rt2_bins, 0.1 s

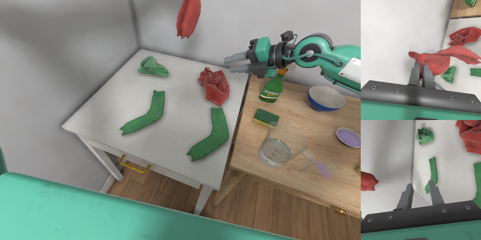R 627 -45 1050, 30 81 -50, 16 -56 -81, 34. L 641 128 1361, 79 -26 -56, -55 11 -83, 6. Base. Head 12 52. Camera 129 16 1374, 60 13 -79, 21 -98 0

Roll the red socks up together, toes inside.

0 128 128 128 128 128 128 176 127 128 130 131 126 123 243 128 128 128 128 128
